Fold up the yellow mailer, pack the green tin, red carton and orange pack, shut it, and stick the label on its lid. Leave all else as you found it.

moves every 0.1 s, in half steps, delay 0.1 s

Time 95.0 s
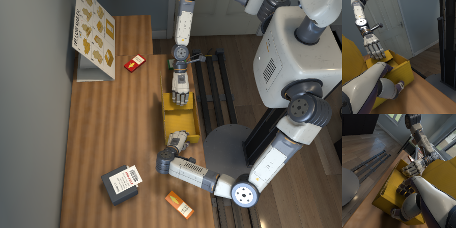C561 R529797433500600494510494401044t515517625i521576626m504577625r488576622l472577609e533690513 L534808379538590524486531406000t523450619i520433625m503438624r488442621l472438609e579754313

R496540505511500500500t501515497i499489498m500494499r500496500l500497500e487518473
R497540501506500500500i500490499m500494500r500493500l500493500e492526484
R497530497504500500500t500512498i500491499m500494500r500492500l500492500e494520489
Rt501514497i500493499m500495499r500494500l500494500
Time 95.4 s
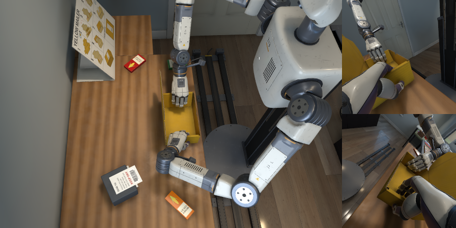C561 R529804435499600503509503400028t516528623i521567624m504573624r487573622l472576610e529690506 L534808379538590524486530406000t523450619i520433625m503438624r488442621l472438609e579754313

Rt500512498i500496500r500496500l500496500
Rt500507499i500498500m500498500r500497500l500497500
Rt499503499i500500501m500501501
R497508497499496487500t500512497i500495499m500499500
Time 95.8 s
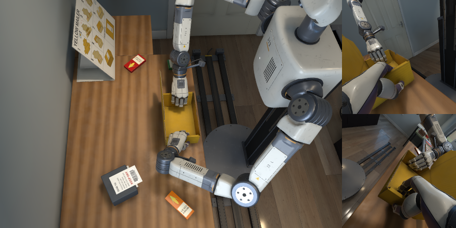C561 R529805436499600504509504401024t515529623i521565624m504569624r488567622l472569610e529691506 L534808379538590524487530406000t523450619i520433625m503438624r488442621l472438609e579753313

R495508502499490465500t501521493i500491497m500496499
R493504508497488449500t502523493i500490497
R494504510492486449500t502524492i499486496m500494499r500496499l500497500
R497502507489488457500i499484496r500495499
